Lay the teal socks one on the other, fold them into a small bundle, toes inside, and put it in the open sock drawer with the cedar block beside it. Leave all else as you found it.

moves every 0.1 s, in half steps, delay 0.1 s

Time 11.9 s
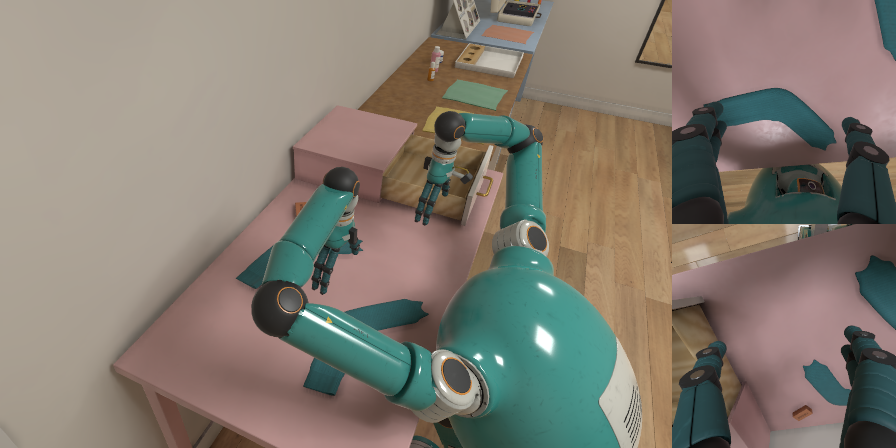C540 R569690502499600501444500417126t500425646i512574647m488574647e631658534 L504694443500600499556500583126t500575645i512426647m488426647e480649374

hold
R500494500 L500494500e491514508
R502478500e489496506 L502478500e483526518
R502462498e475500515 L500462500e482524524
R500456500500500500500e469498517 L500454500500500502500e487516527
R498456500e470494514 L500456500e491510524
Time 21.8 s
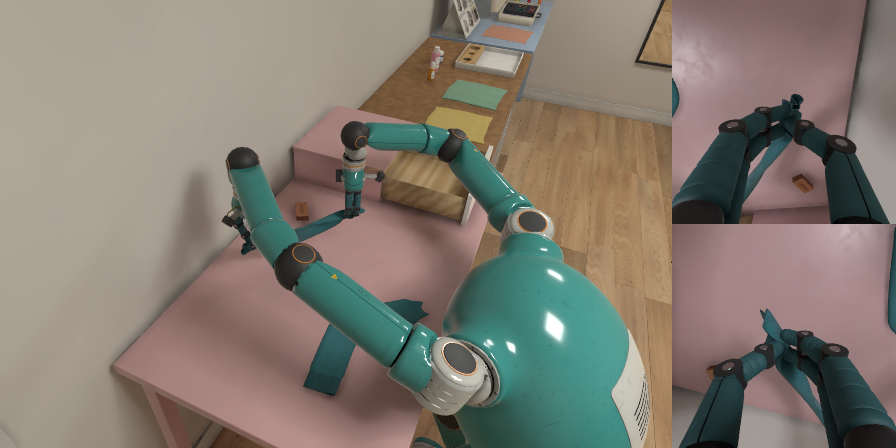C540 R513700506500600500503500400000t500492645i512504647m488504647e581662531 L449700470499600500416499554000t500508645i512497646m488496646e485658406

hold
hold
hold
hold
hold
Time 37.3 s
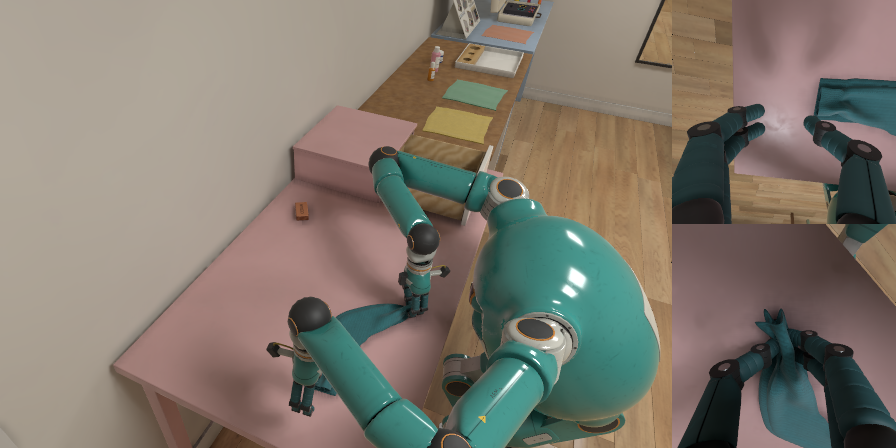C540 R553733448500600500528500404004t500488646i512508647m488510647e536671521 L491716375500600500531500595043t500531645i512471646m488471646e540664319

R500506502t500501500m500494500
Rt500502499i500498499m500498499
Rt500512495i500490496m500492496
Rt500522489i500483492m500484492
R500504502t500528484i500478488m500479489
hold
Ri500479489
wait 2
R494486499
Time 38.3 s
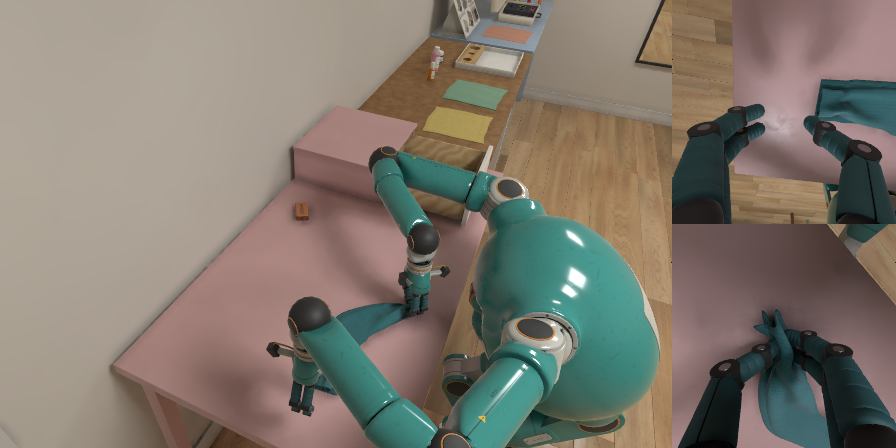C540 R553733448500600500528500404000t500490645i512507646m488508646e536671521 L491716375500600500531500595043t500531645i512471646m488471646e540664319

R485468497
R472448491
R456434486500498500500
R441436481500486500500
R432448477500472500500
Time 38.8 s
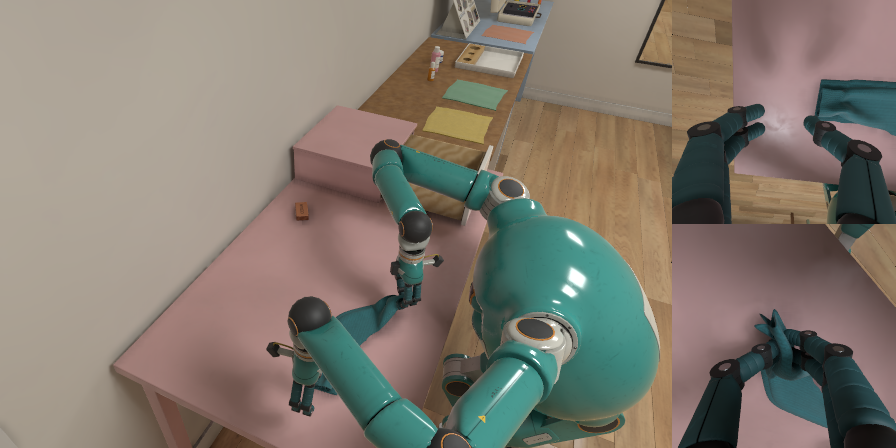C540 R543719445500600500532500405000t500490645i512507646m488508646e536664520 L491716375500600500531500595043t500531645i512471646m488471646e540664319

R425460474500466500500
R423468471500464500500
R424476468500462502500
R428482466500458502500e491492457
R436492464500454502500
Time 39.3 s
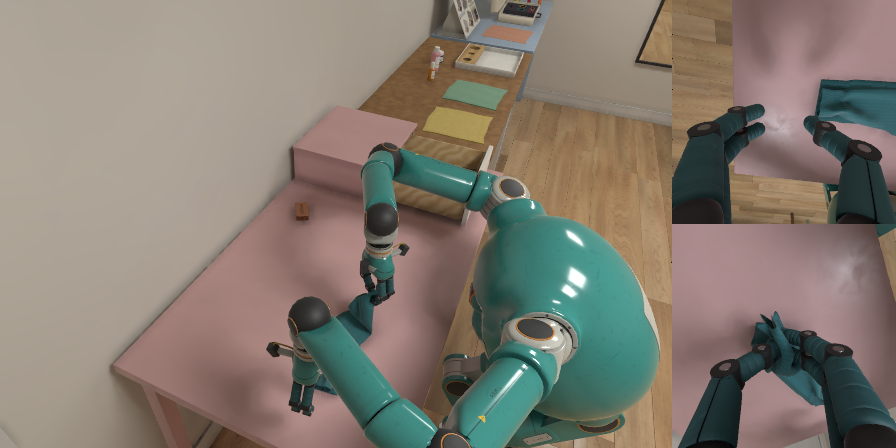C540 R523711437501600500563500422000t500491645i512506646m488508646e534663510 L491716375500600500531500595043t500531645i512471646m488471646e540664319

R445500462498452502500 L500500500
R449504461498452500500
R453512461500452500500
R457520458500452502500t500525485
R460526455498452502500
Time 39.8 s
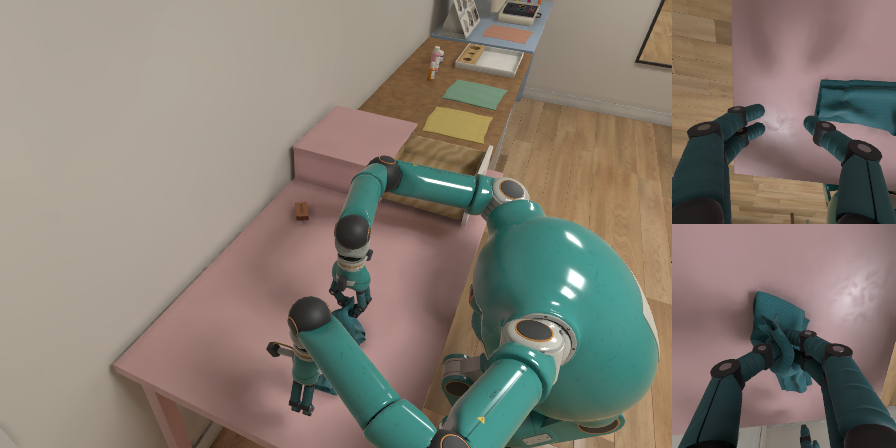C540 R509713426501600501590499457000t500491645i512506646m488507646e531666496 L491716375500600500531500595043t500531645i512471646m488471646e540665319

R466538452498452502500e498518447
R474548452498456500500e500520451
R482552461498466500500
R489552474500478502500
R493542487500490502500
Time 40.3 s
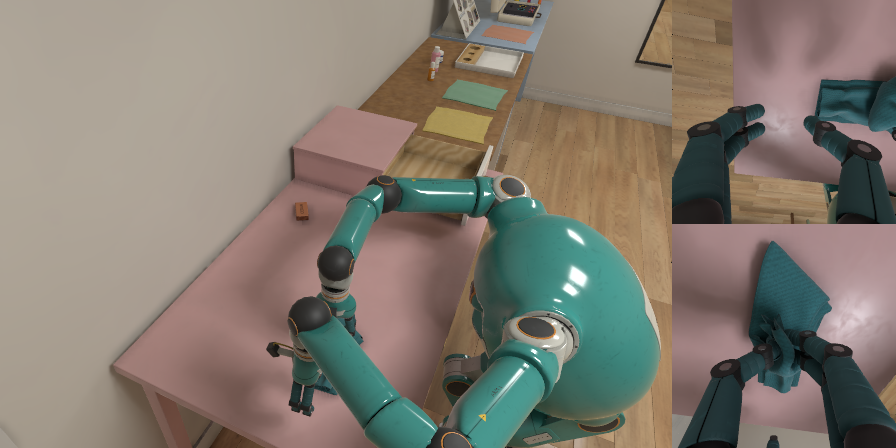C540 R503725415501600501600499491000t500491645i512506646m488507646e531673484 L491717375500600500531500595043t500531645i512471646m488471646e540663319

R497530495
R500516498
hold
R500502500
R500502500
hold
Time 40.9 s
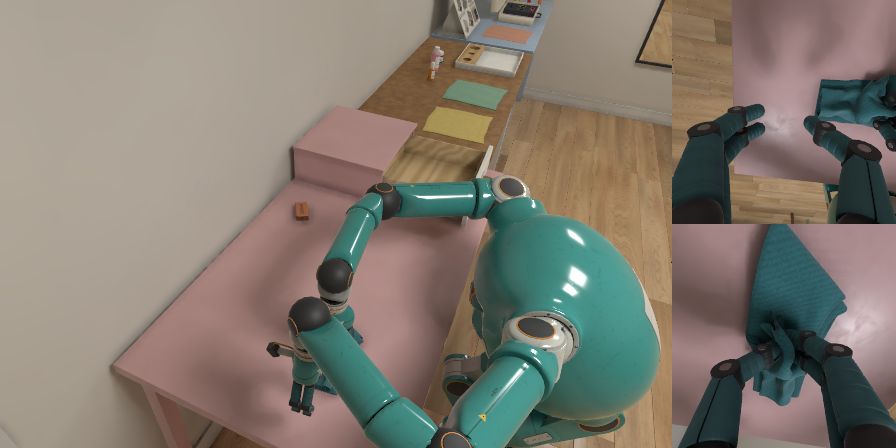C540 R502729414500600500600500491000t500491645i512506646m488507646e531675483 L491716375500600500531500595043t500531645i512471646m488471646e540663319

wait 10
Lt500498500i500502500m500502500
Rt500519489i500485492m500486493 Lt500496500i500503500
Rt500503497i500500498m500500498 Lt500499500i500501500m500501500
Rt500489500i500513500m500512500 Lt500495499i500504499m500503499
Rt500486501i500515500m500515501 Lt500500501i500501500m500501500
Rt500484502i500516501m500516502 Li500500501
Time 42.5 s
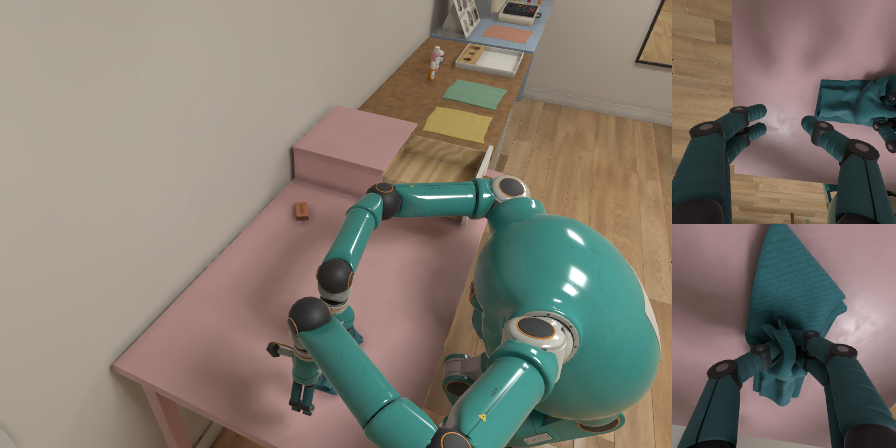C540 R503729414500600500600500492013t500484644i512515646m488515645e531675483 L491716375500600500531500595036t500527645i512474646m488474646e540663319

Rt500488501i500508501m500508501 Lt500502501i500499501
Rt500493501 Li500499500
R500498500t500498500
R500484500t500506499i500497499m500496499 L501500504
R500462500t500513497i500492498m500492498 L502500508
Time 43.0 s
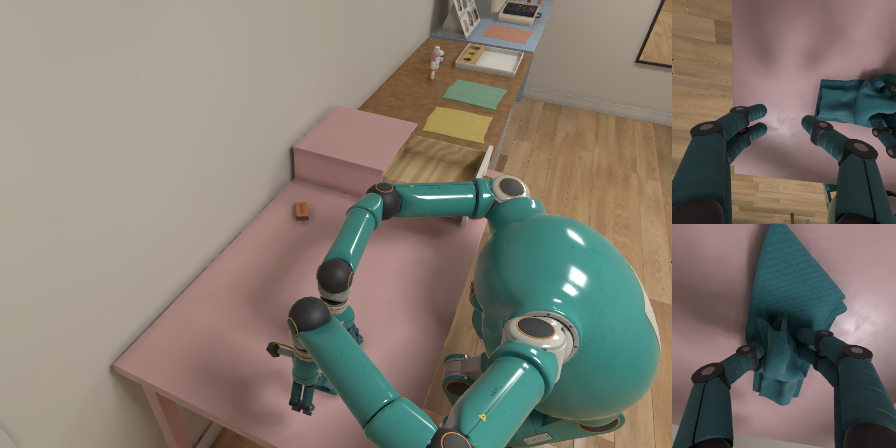C540 R503728414500600500600500492031t500474645i512522647m488522646e531675483 L491717376500600500531500595038t500529646i512473646m488473646e540663319

R504438511498502500500t500518494i500488496m500488496 L505502513
R509422527498506500500t500514495m500490497 L506502519
R520442549500528500500t500503500i500497500m500497500e501464555 L506502521500502500500
R528474570502554500500t500493504i500504503m500504503 L506502521
R536494587502566500500m500504503 L506502521
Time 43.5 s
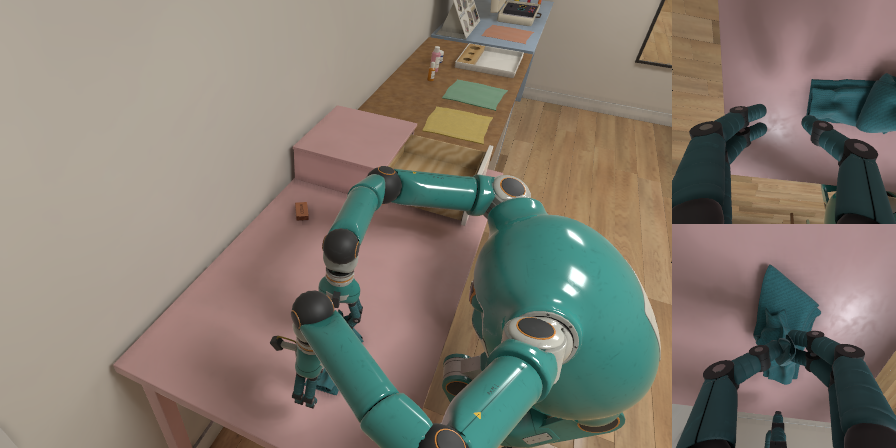C540 R507714424499600500596501471008t500488642i512513645m488513645e531667494 L493717380500600500531500595038t500529646i512473646m488473646e538664321

R540498596500568498500i500503502 L507502523
R541498600500568498500t500495502i500504501m500504501e519494606 L507502523e493504506
R541498602500568498500t500494501i500505500m500506500e527492603 L506502521
R543498600502568498500i500505500e534494599 L506502521
R543498600502568498500m500504500e542494598 L507502523500502500500
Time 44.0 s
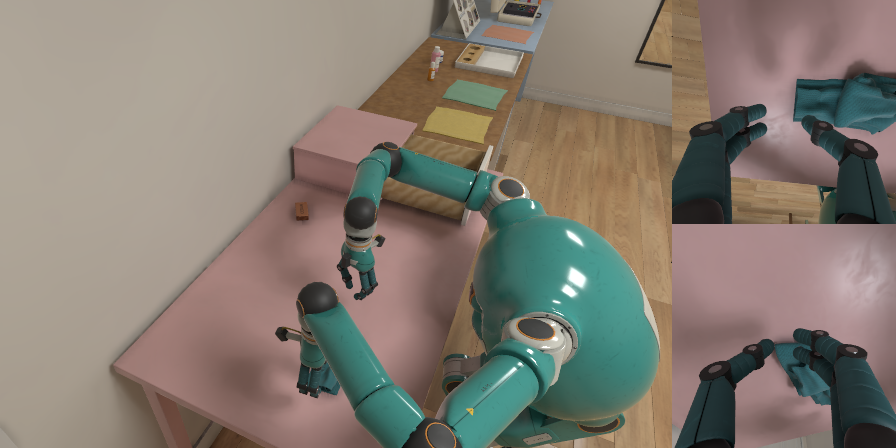C540 R518713451499600499559500419024t500478646i512520647m488520646e537666523 L495717386500600500532500595038t500529646i512473646m488473646e535664324

R543500600502566498500e552488598 L506504521
R541500600502566498500 L506502521
R541498600502566498500 L506500521
R541498600500566498500 L506502521
R539498590500560500500 L504502520
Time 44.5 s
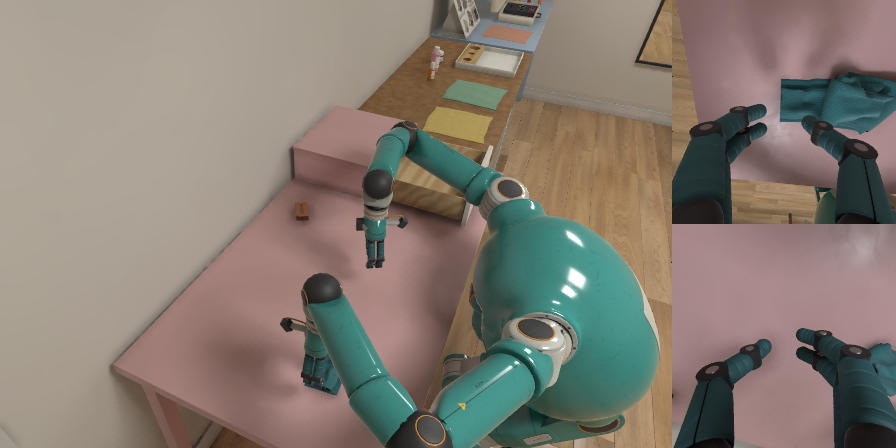C540 R529713479500600499501499400027t500477646i512521647m488521646e555663549 L496718392500600500532500595038t500529646i512473646m488473646e532665327

R532498575502552500500 L504502518
R524500558502540498500 L502502512
R517500542502528498500 L502502508500502500500
R509500523500516500500
R504500507500506500500 L500500502
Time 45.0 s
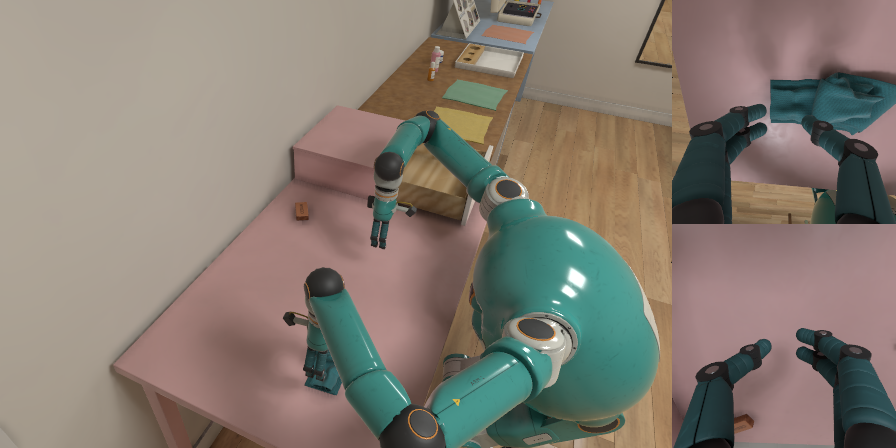C540 R535713493500600499467499406027t500477646i512521647m488521646e569662560 L497719395500600500533500594038t500529646i512473646m488473646e530665329

hold
hold
L500502500
L503530504500498500500
L506564507
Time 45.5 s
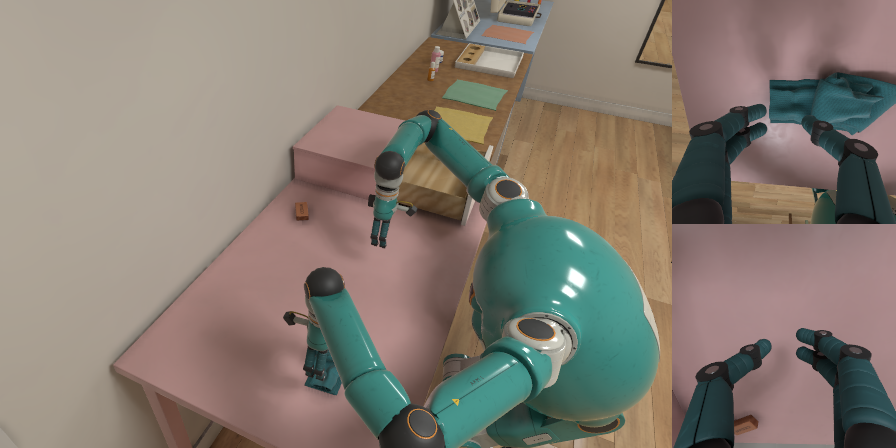C540 R535713493500600500467500406027t500477646i512521647m488521646e569662560 L497723396500600500532500595038t500529646i512473646m488473646e530666329

L503572505
L501558504500498500500
L500536502
L502518500
L500508500
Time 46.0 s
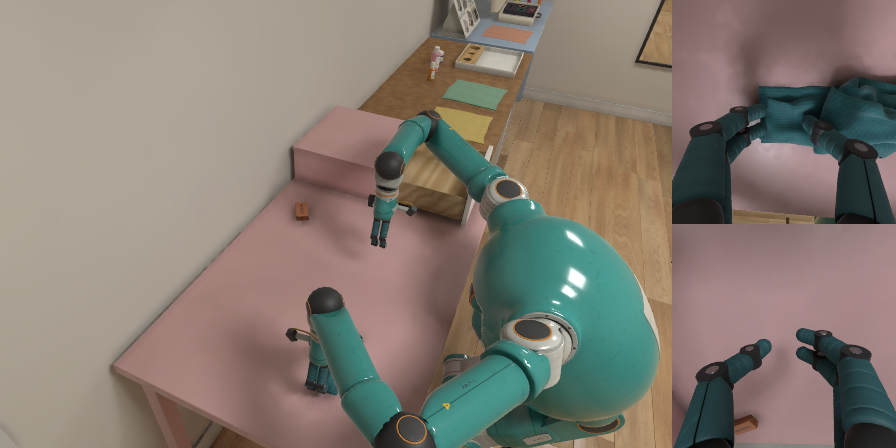C540 R535713493500600500467500406027t500477646i512521647m488521646e569662560 L498734397500600500532500595038t500528646i512473646m488474646e529672329

L500508500m500499501
hold
L500506500t500500499
hold
Lt500499500i500500501
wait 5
Lt500495500i500505500m500505500
hold
Lt500495500i500505500
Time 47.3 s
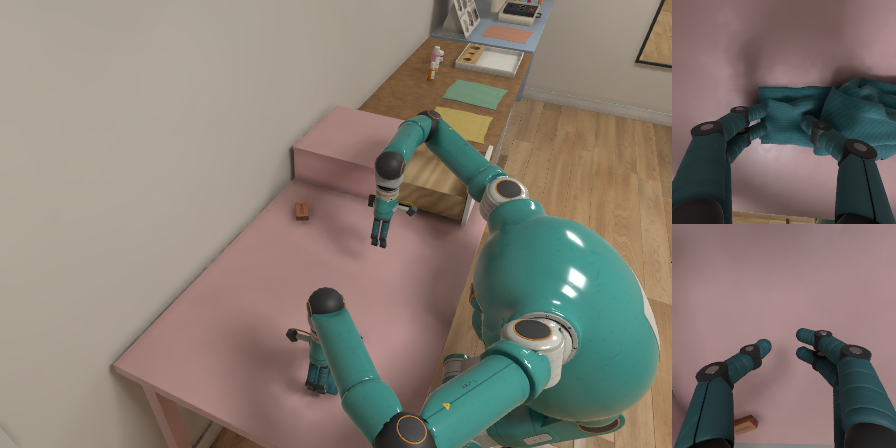C540 R535713493500600500467500406027t500477646i512521647m488521646e569662560 L498734397500600500531501595033t500525646i512475647m488475646e529672329

Lt500495500i500505500m500505500
L502504500t500495500i500505500m500504500
L502506500t500495500i500505500m500504500
Lt500495500i500505500m500504500
Lt500495500i500504500m500504500
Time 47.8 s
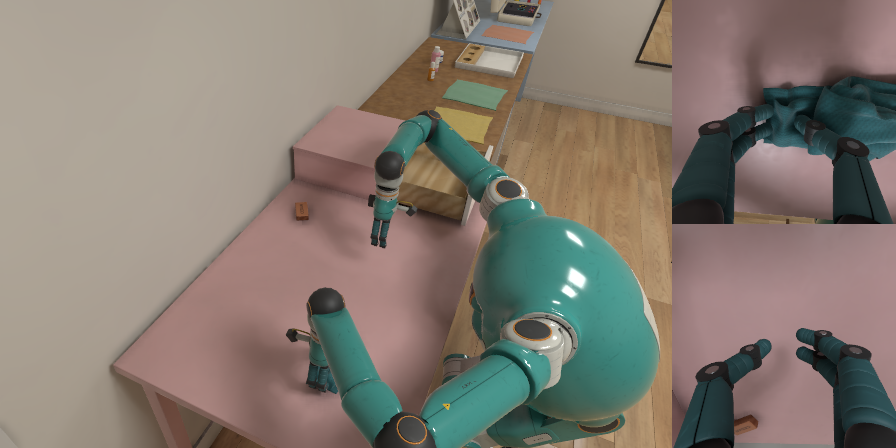C540 R535713493500600500467500406027t500477646i512521647m488521646e569662560 L498734397500600500532500595020t500518646i512482646m488481646e529672329

Lt500495500i500504501m500504501
Lt500494500i500504501m500504501
Li500505500m500504500
Lt500494500i500506500m500505500
Lt500494500i500506500m500505500
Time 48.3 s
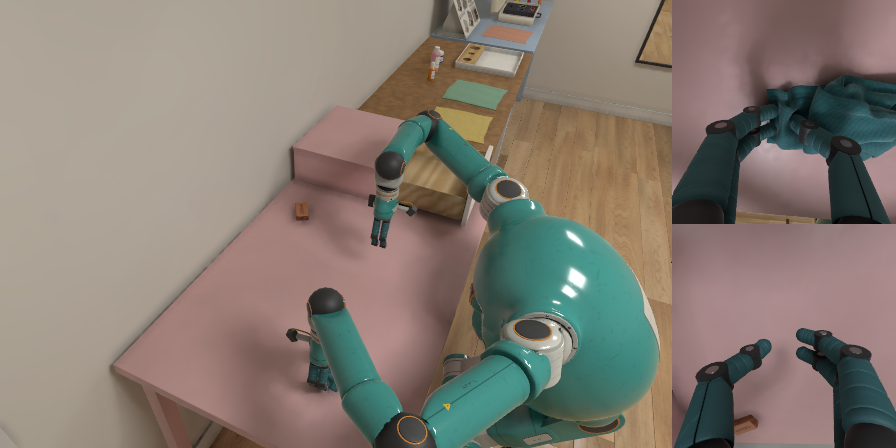C540 R535713493500600500467500406027t500477646i512521647m488521646e569662560 L498734397499600500531500595010t500513646i512487647m488485647e529672329

Lt500494499i500505500m500505500
Lt500493499i500506500m500505500
Lt500498499i500507499m500506500
L500506500i500502499
Lm500507499
Lm500507499
Lt500495498i500504499m500504498
Lt500485493i500512496m500511495
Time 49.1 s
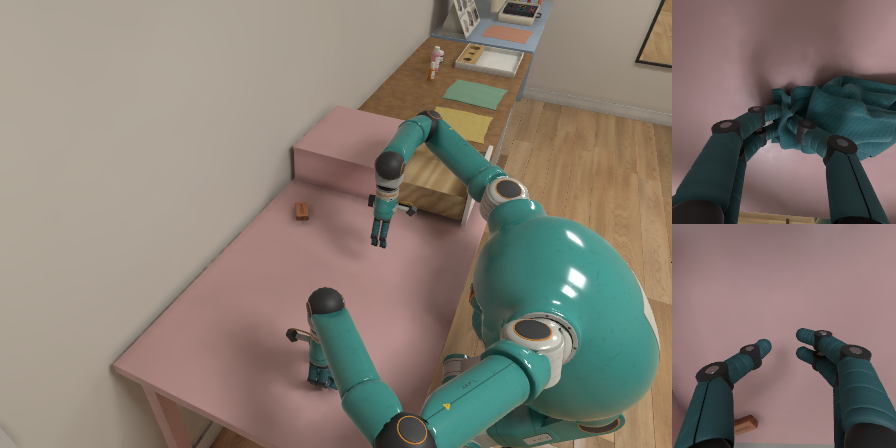C540 R535713493500600500467500406027t500477646i512521647m488521646e569662560 L498734397500600500531500595003t500511646i512490647m488491647e529672329

Lt500475486i500519491m500518490
Lt500472483i500522489m500522489
Lm500521489
Li500520490
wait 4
Rt500494500i500507500m500507500 L503488505
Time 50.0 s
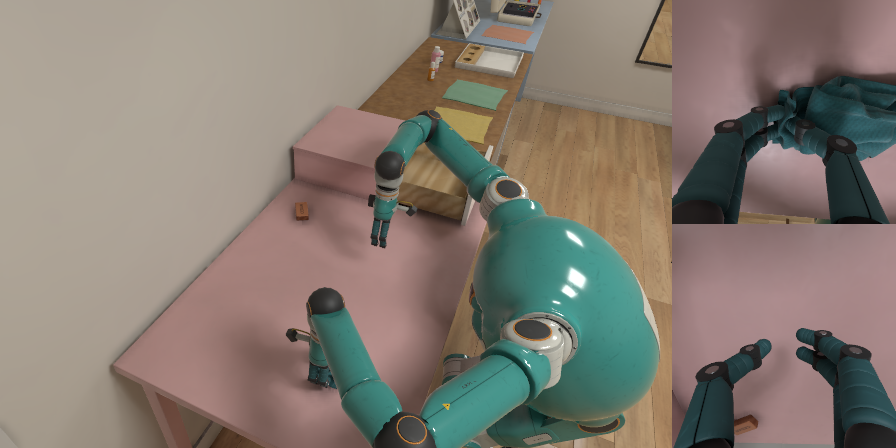C540 R535713493500600500467500406027t500477646i512521647m488521646e569662560 L498734397500600500532500595000t500509645i512493646m488493646e529672329

Rt500485500i500515500m500515500 L507470513
Rt500478500i500523500m500523500 L509446527
Rt500473500i500527500m500527500 L514430538498500500500
Rt500475500i500528500m500529500 L517432554492500502500
Rt500476500i500526500m500526500 L519444565486500503500
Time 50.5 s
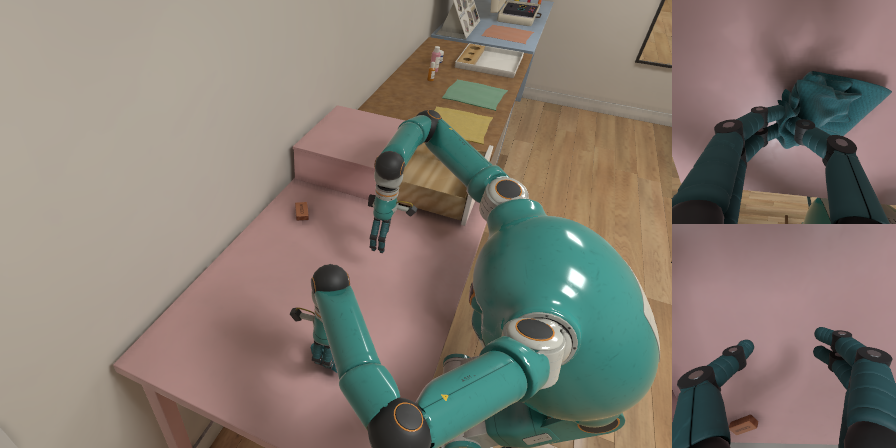C540 R535713493500600500467500406092t500446646i512554647m488555647e569662560 L501718407499600496532504595000t500509645i512493646m488493646e525667336

Ri500518499m500518499 L524466577479500506500e458472594
Rt500489499 L527488584475500507500e459472612
Rt500493499 L529514584471500510500e468466625
L528534578469500510500e479470627
Rt500498500 L521544561473500509500e490476612
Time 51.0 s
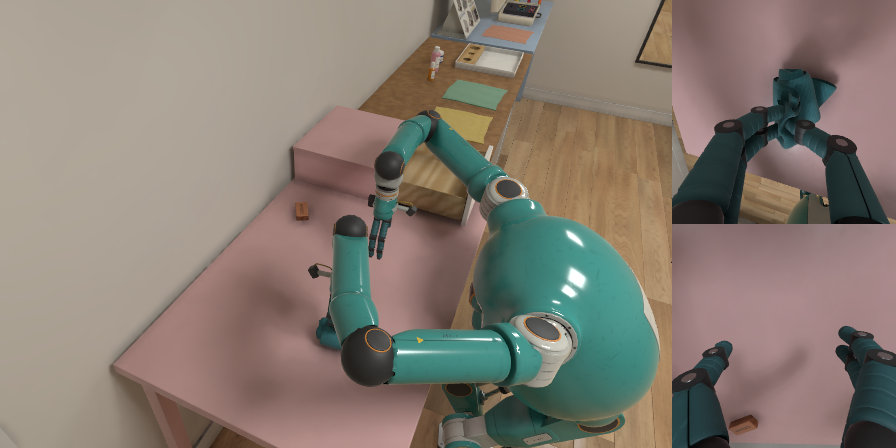C540 R535713493500600500467500406121t500430645i512568646m488568646e569662560 L508720428491595471531530590000t500509645i512493646m488493646e515659367

Rt500501500 L515548544477500509500e498484592
R500500500t500501500 L510540529483500507500t500474485e503490573
L508530519487500505500e502498553
L504518509e501502524
hold
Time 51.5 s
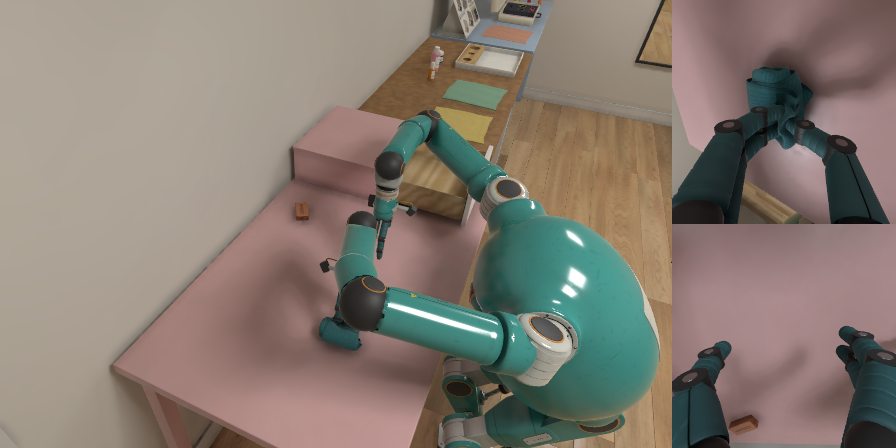C540 R535713493500600500467500406120t500431645i512568646m488568646e569662560 L510728433487590459529543586000t500508645i512493646m488493646e516657385

hold
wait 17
Lt500476486i500518490m500519490
Lt500490494i500506496m500506496
Lt500509500i500489500m500489500
Lt500519501i500481501m500481500
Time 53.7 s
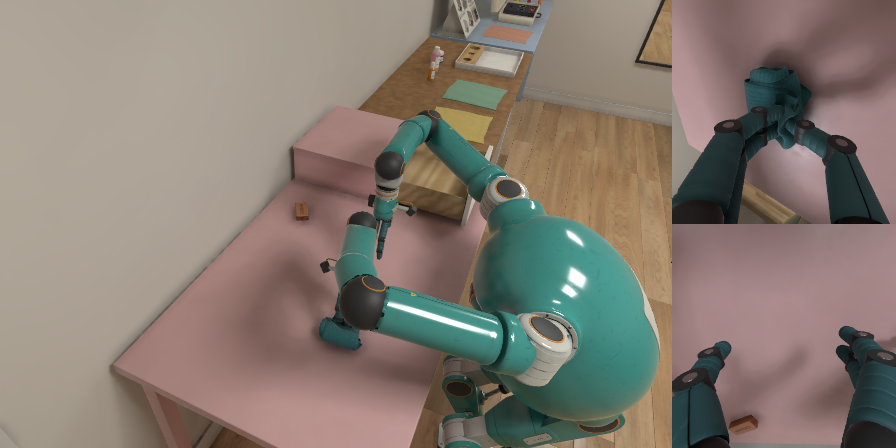C540 R535713493500600500467500406120t500431645i512568646m488568646e569662560 L510728433487591460529542586001t500509644i512491645m488490646e516657384

Lt500522501i500479501m500480500
Lt500516501i500481501
Lt500506500i500487500m500494500
Lt500500499i500491500
R497500495 L500494502t500498500i500501500m500501501
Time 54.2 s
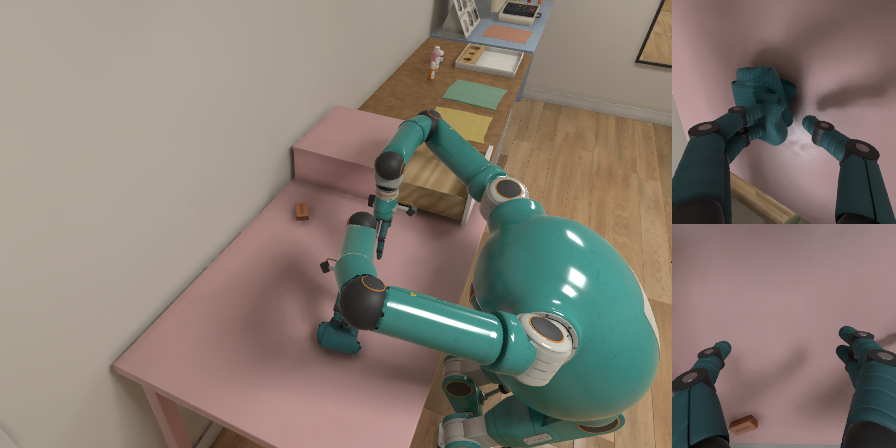C540 R535713493500600500467500406120t500431645i512568646m488568646e569662560 L510728433487591460529542586043t500530646i512468647m488472646e516657384

R492500481 L504478507i500505500
R484500460 L504458507502500500500i500506500m500501500
R475500438e441496453 L499438496506502499500i500504500e512458479
R468500423e430494439 L490436471513500495500e518446445
R467500419 L479452437523500491500e517462392
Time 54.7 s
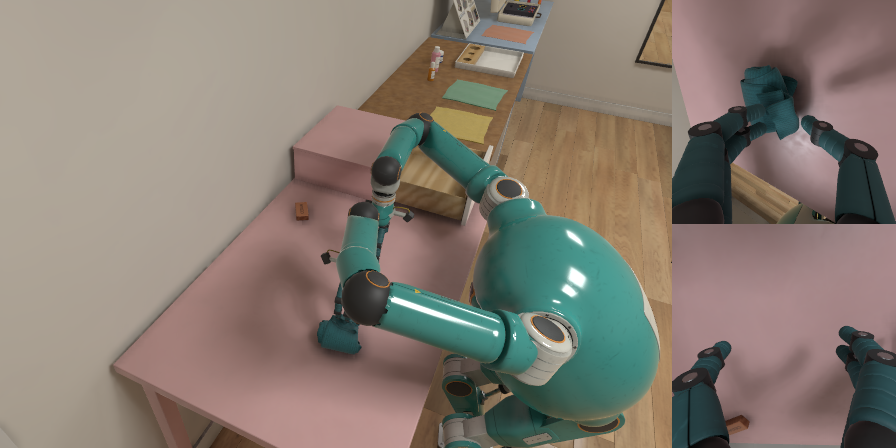C540 R530713481500600500467500406120t500431645i512568646m488568646e557662550 L509716432488593465530537588038t500528646i512472647m488473646e518649379

R467500419 L470470412531500490500
R465500417 L466480405531500490500
R465500417 L466480405531500490500
R468500421500500500500 L469482406531500490500
R467500419 L468486404527500491500
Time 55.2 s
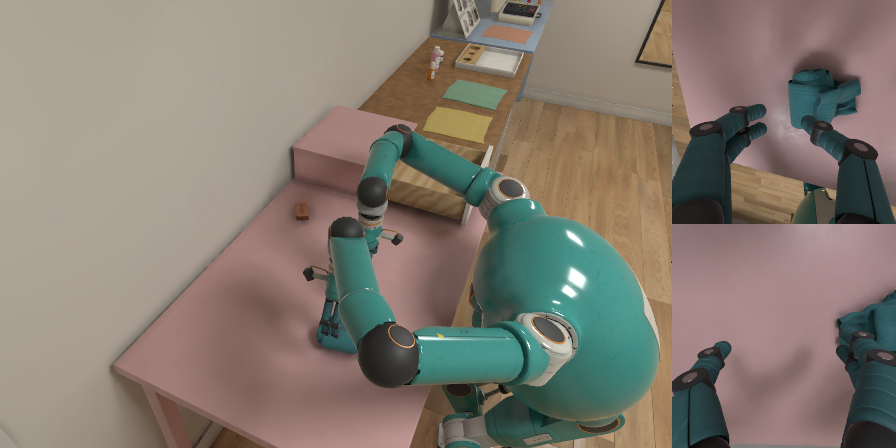C540 R522713461501600500467500406120t500431645i512568646m488568646e541662530 L502710411496599490532511594038t500528646i512473647m488473646e527651342

R467500419e465496419 L466492403515500495500
R467502419e472494420 L466496405506500499500
R465500419500498502500e475498417 L467500407
R468500423e482496422 L468502411500500500500
R472500432 L472504422
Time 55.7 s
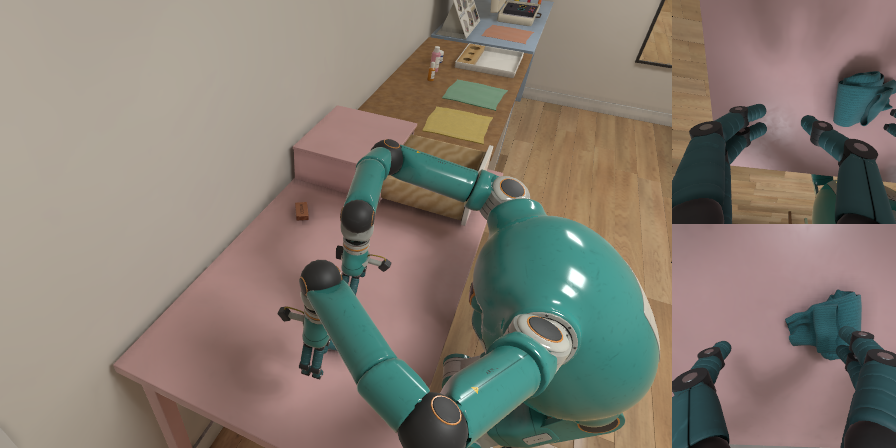C540 R513713438501600501468501405120t500431645i512568646m488568646e534661507 L493709385499600501532500595038t500528646i512473647m488473646e539655323

R477500446 L479504437
R481498459 L485500454
R489500474 L490502469
R496500489 L493500487
L497500496
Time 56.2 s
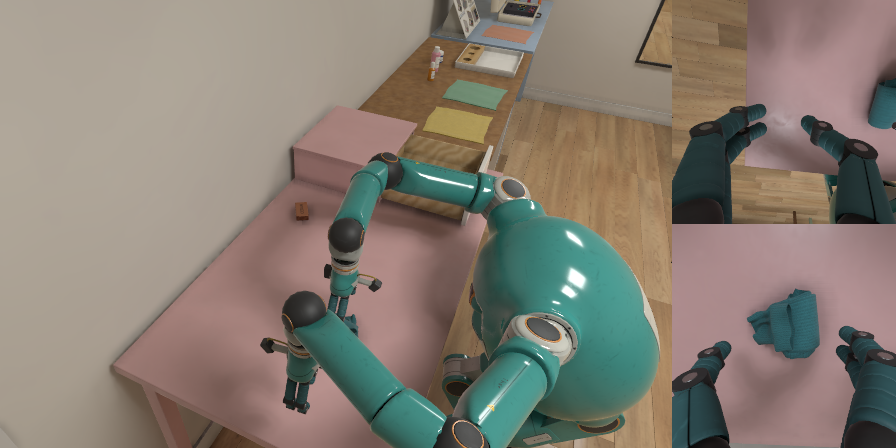C540 R508713427500600501468501405120t500431645i512568646m488568646e532662496 L489709371500600501532499595038t500528646i512473647m488473646e542657319

hold
hold
R496538501t500494500i500506500m500506500
R493574504
R493580504
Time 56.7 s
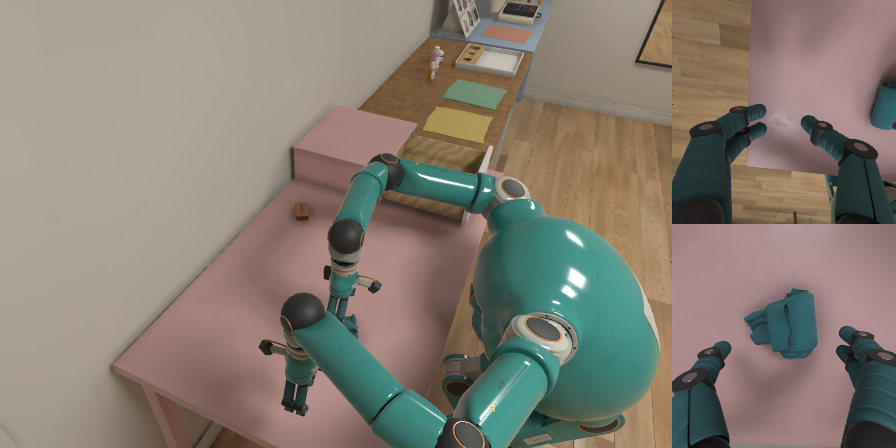C540 R507718427500600500468500405126t500428645i512571646m488571646e531667497 L489709371500600500532500595038t500528646i512473647m488473646e542657319

R496564501
R500550500e499520504
R500536500
R500518500
hold
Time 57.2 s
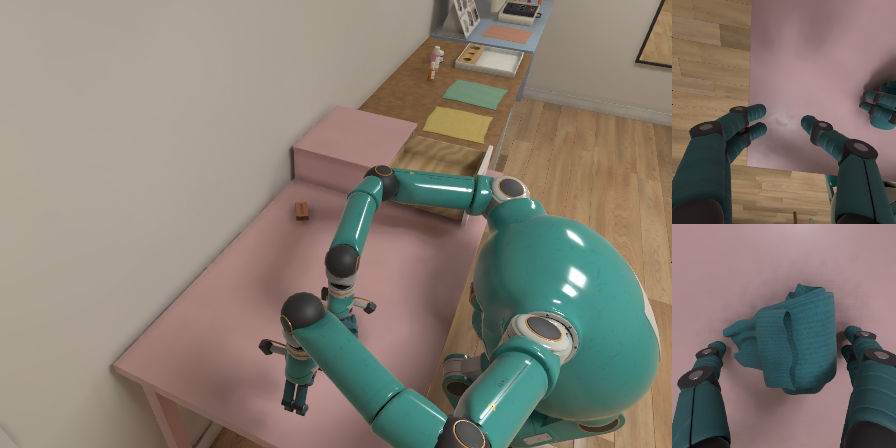C540 R506733427500600500468500405126t500425645i512574646m488574646e531672497 L489709371500600500532500595038t500528646i512473647m488473646e542656319

hold
hold
Rt500509500i500491500m500491500
Rt500512500i500487500m500487500
Rt500512500i500488500m500488500
Rt500509500i500489500m500489500
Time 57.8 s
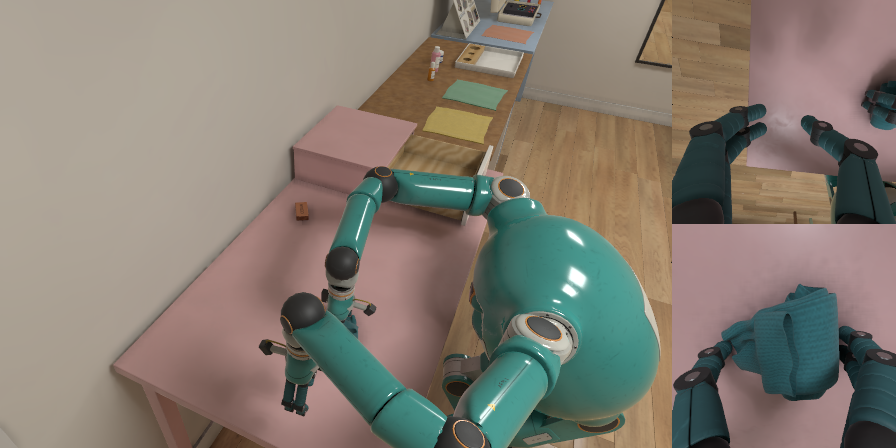C540 R506733427500600500468500405109t500436646i512562647m488562647e531672498 L489709371500600500532500595038t500528646i512473647m488473646e542656319

Rt500507500i500488500m500488500
Rt500506500i500488500m500488500
Rt500506500i500488500m500488500
Rt500507500i500488500m500488500
Rt500507500i500488500m500488500
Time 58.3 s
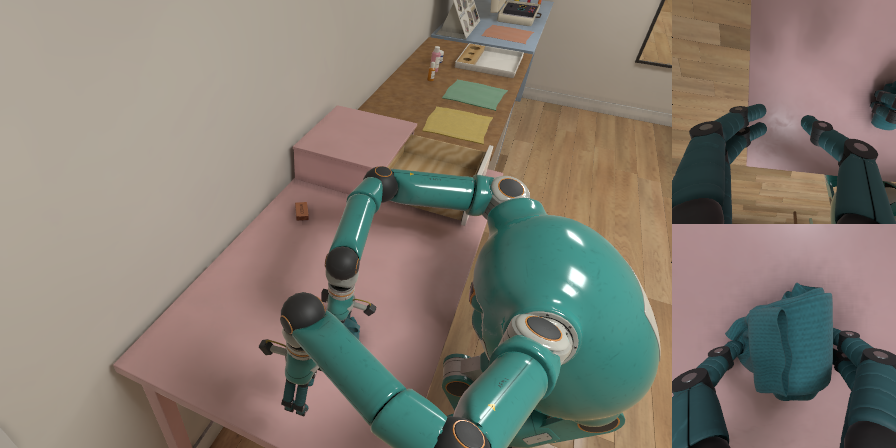C540 R506733427500600500468500405084t500445646i512546647m488546647e531672498 L489709371500600500532500595038t500528646i512473647m488473646e542656319

Rt500508500i500488500m500488500
Rt500509500i500488500m500488500
Rt500510500i500488500m500488500
Rt500510500i500488500m500488500
Rt500509500i500488500m500488500
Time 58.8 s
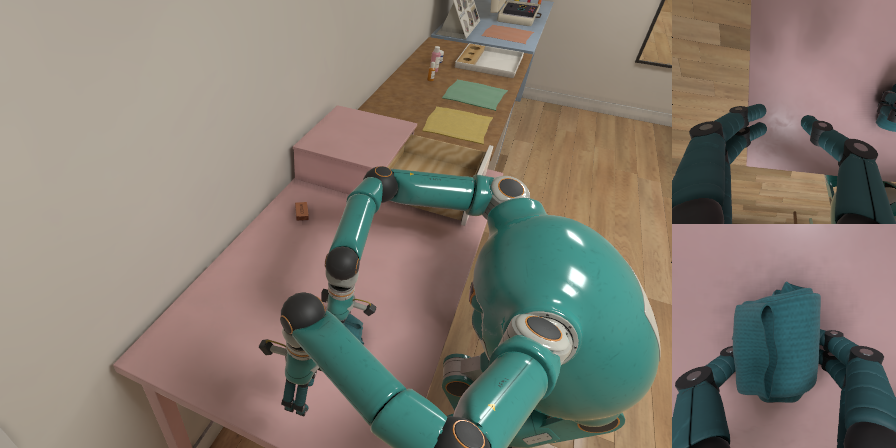C540 R506733427500600500468500405051t500459646i512528647m488528647e531672498 L489709371500600500532500595038t500528646i512473647m488473646e542656319

Rt500512500i500488500m500488500
Rt500512500i500487500m500488500
Rt500513500i500494500m500493500
Rt500513499i500494499m500494499
Rt500514499i500495499m500495499
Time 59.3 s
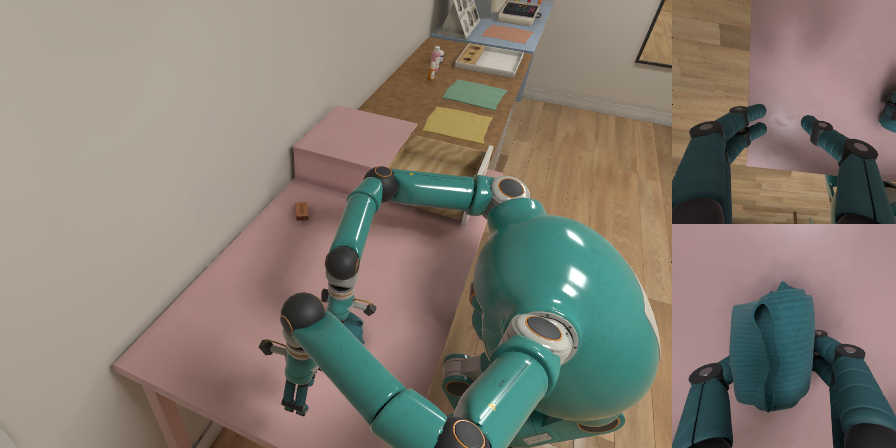C540 R506733427500600500468500405025t500475646i512517647m488516647e531672498 L489709371500600500532500595038t500528646i512473647m488473646e542656319

Rt500511499i500498499m500499499
Rt500504499i500495499m500496499
Rt500506497i500492498m500492498
Rt500507496i500489497m500489497
Rt500508497
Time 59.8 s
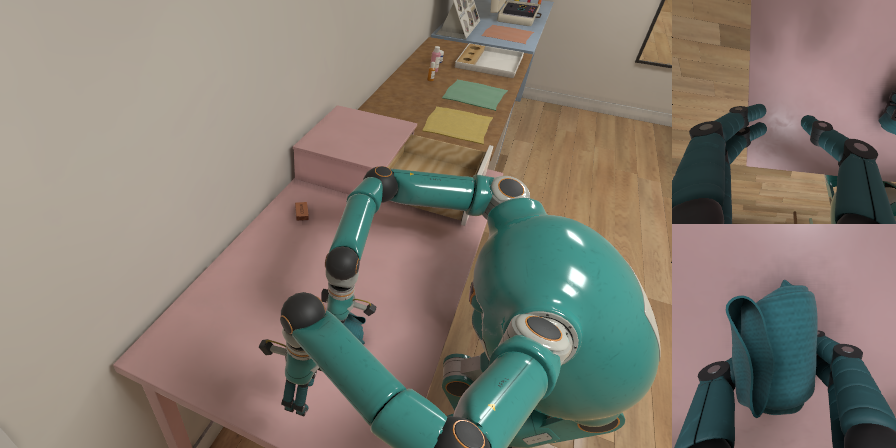C540 R506733427500600500468500405016t500480645i512513646m488513646e531672498 L489709371500600500532500595038t500528646i512473647m488473646e542656319

Rm500493498
hold
R500492500i500494498
R500476500
R500452500
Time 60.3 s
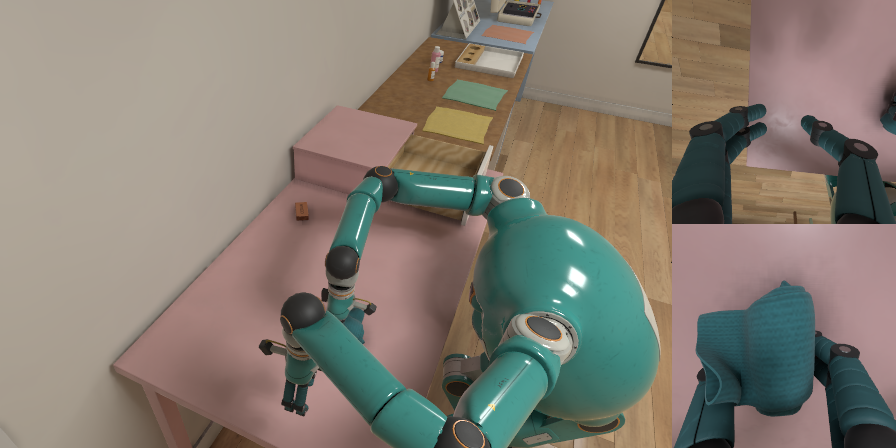C540 R506730427500600500468500405015t500479645i512511646m488511646e531671498 L489709371500600500532500595038t500528646i512473647m488473646e542656319

R500430500
R500416502
R501412506
R504414511e511450504
R510416518
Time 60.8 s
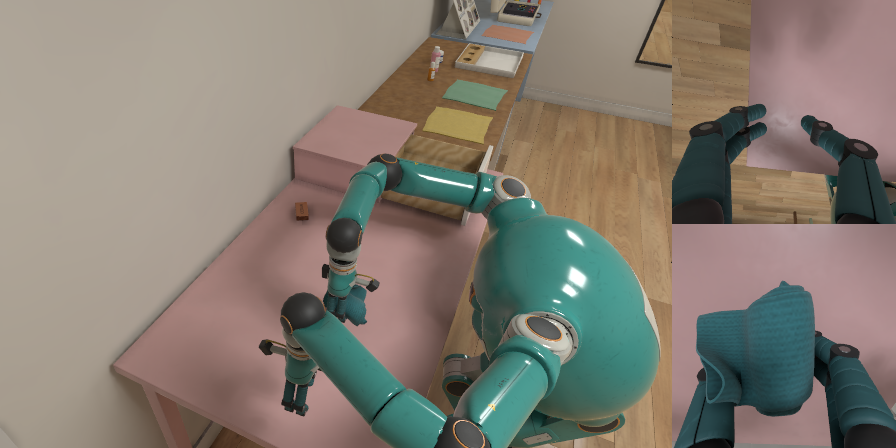C540 R507709428500600500468500405014t500479645i512511646m488511646e533660498 L489709371500600500532500595038t500528646i512473647m488473646e542656319

R512422520
R510434520
R508450519
R507462515
R504476507
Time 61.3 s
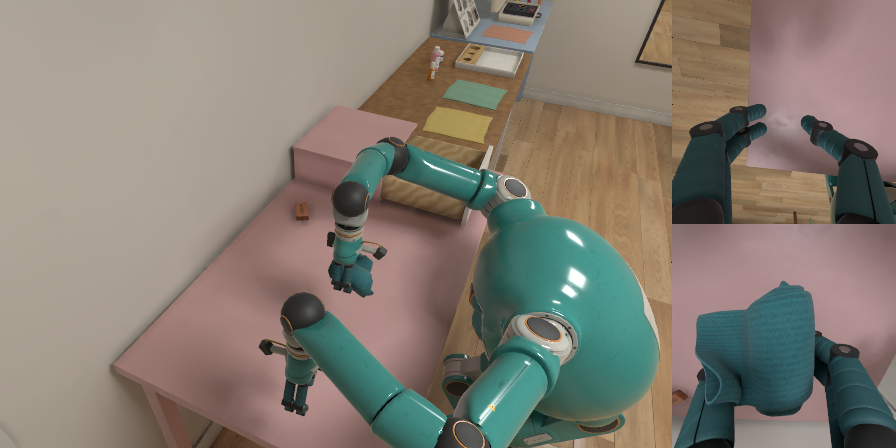C540 R510692434500600500468500405014t500479645i512511646m488511646e536652501 L489709371500600500532500595038t500528646i512473647m488473646e542657319

R503490504
hold
R500500500
hold
R504500509
R514500528
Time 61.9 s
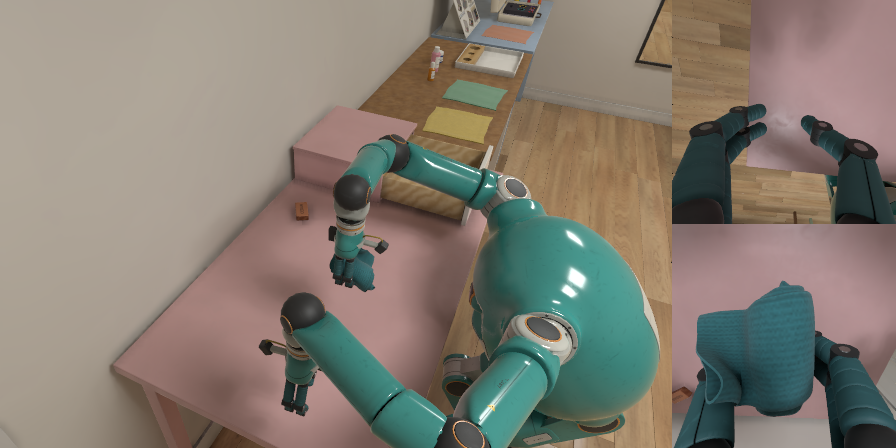C540 R510691435500600500468500405014t500479645i512511646m488511646e536652502 L489709371500600500532500595038t500528646i512473647m488473646e542657319

R527500554500502500500e512496559
R540500578e521496585
R548500594500502498500e530498598
R548500598500502498500
R550498598
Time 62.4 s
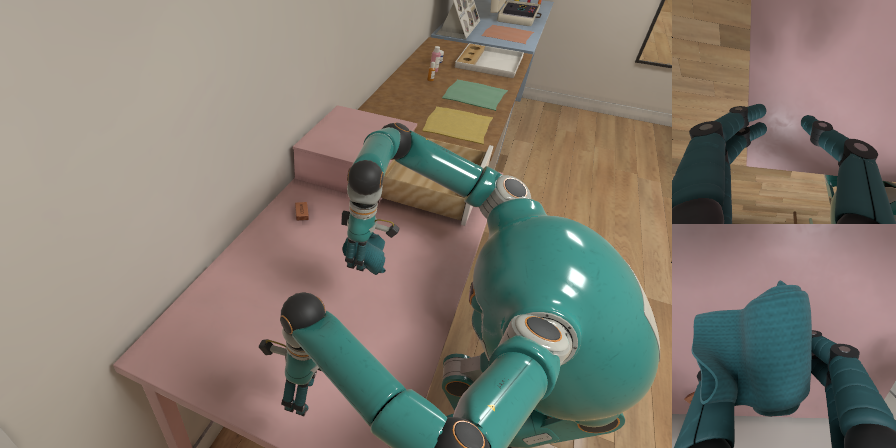C540 R519691453500600500467500406014t500479645i512511646m488511646e542651525 L489709371500600500532500595038t500528646i512473647m488473646e542656319

R550498598
R550500598502502498500
R548500596
R548498596e578502584
R550498598500502500500
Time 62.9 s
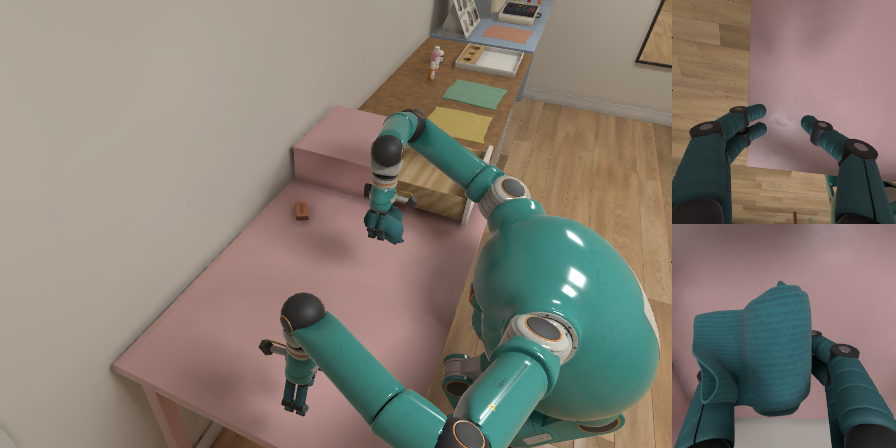C540 R533691479500600500466500406014t500479645i512511646m488511646e559653549 L489709371500600500532500595038t500528646i512473647m488473646e542657319

R550498598
R548500596502502498500
R548500596502502498500
R550498596
R550498596500502500500
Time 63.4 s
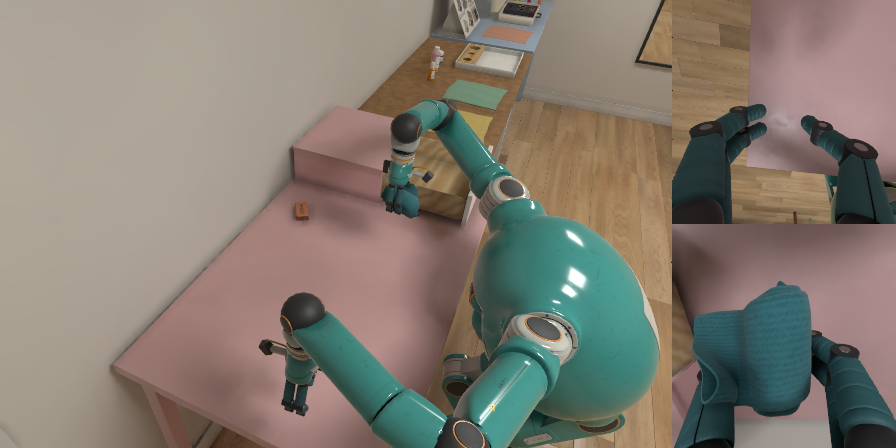C540 R546691506500600500464500407014t500479645i512511646m488511646e588656567 L489709371500600500532500595038t500528646i512473647m488473646e542657319

R548500598
R548500598
R550500596502502498500
R550500596e615504493
R548498598500502500500e605506485
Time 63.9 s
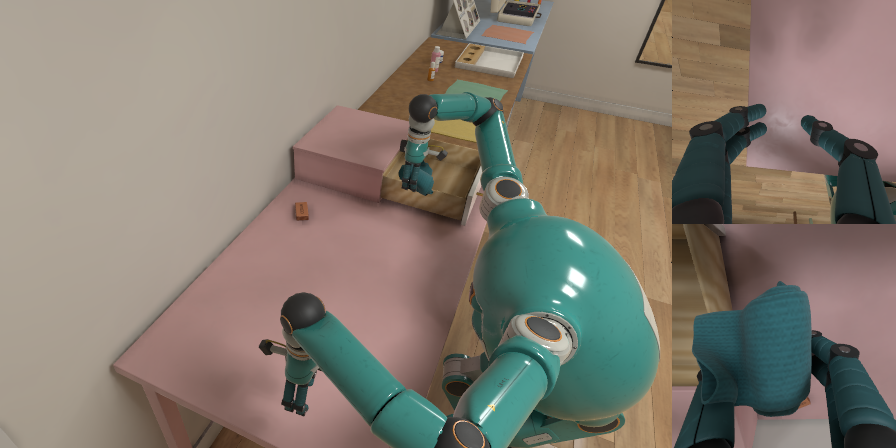C540 R560691532500600500463500407014t500480645i512511646m488511646e623656570 L489709371500600500532500595038t500528646i512473647m488473646e542657319

R548498598e594510481
R550500598502502500500e579508478
R550500596e569510478
R548500596502502500500e557508478
R548500596502502500500e545508481
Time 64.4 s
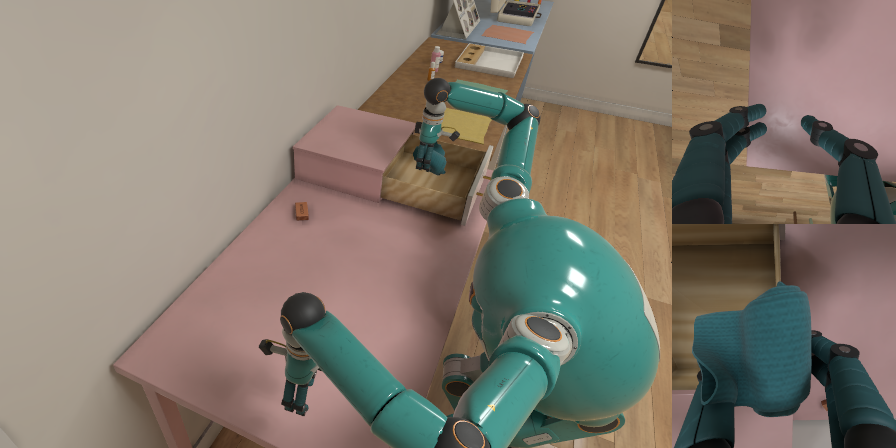C540 R574691562500600499461499408014t500480645i512511646m488511646e644659564 L489709371500600500532500595038t500528646i512473647m488473646e542657319

R550500598502502500500
R550502596502502500500e533490479
R550504598502502500500e525484481
R545518593502502500500e520494486
R541542583502502500500e513506493
